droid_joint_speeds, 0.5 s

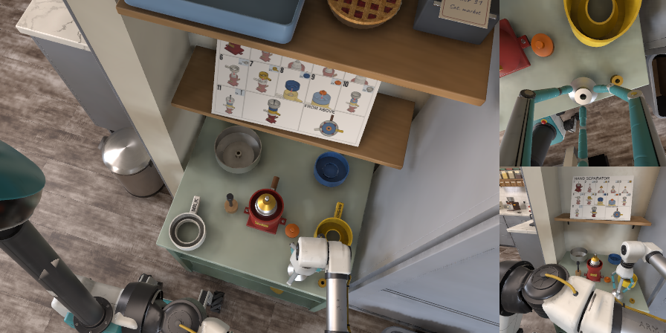R joints 110 110 -96 120 -92 93 -26, 325 -484 65, 0 0 -100, -81 -59 0, 48, tips 0 -30 200, 27 16 199, -26 15 199. Torso joints 193. Base. Camera 84 -379 1474, 37 9 -93, 23 -97 0

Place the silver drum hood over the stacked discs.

[0.00, 0.00, 0.00, 0.00, 0.00, -0.01, 0.00, 0.78, 0.000, 0.011, 0.000, -0.008, -0.006, 0.000, 0.007, -0.006, 0.000, 0.000, 0.000, 0.000, 0.000]
